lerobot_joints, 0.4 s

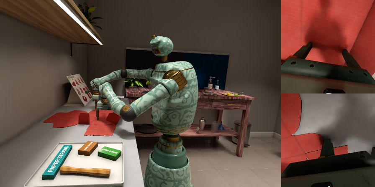R joints 102 31 -109 76 120 -91 74, 582 -229 19, -1 -8 -100, -5 -100 8, 0. L joints 63 12 -57 94 107 -137 22, 482 33 15, -1 -8 -100, -100 6 0, 99. Torso joints 272. Base. Camera 383 1104 384, -12 -98 -17, -99 11 5
{"right_j1.pos": 102.1, "right_j2.pos": 31.4, "right_j3.pos": -109.5, "right_j4.pos": 76.1, "right_j5.pos": 119.9, "right_j6.pos": -90.7, "right_j7.pos": 74.1, "right_grip.pos": 0, "left_j1.pos": 62.8, "left_j2.pos": 12.3, "left_j3.pos": -57.0, "left_j4.pos": 94.0, "left_j5.pos": 106.5, "left_j6.pos": -137.0, "left_j7.pos": 22.4, "left_grip.pos": 90, "t1.pos": 271.7, "forward.pos": 0.0, "left.pos": 0.0, "turn_left.pos": 0.0}

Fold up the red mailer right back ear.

{"right_j1.pos": 100.9, "right_j2.pos": 29.6, "right_j3.pos": -109.3, "right_j4.pos": 74.7, "right_j5.pos": 119.1, "right_j6.pos": -89.9, "right_j7.pos": 74.4, "right_grip.pos": 0, "left_j1.pos": 61.2, "left_j2.pos": 12.0, "left_j3.pos": -56.2, "left_j4.pos": 93.1, "left_j5.pos": 104.6, "left_j6.pos": -136.2, "left_j7.pos": 20.3, "left_grip.pos": 91, "t1.pos": 271.0, "forward.pos": 0.0, "left.pos": -0.1, "turn_left.pos": 0.0}
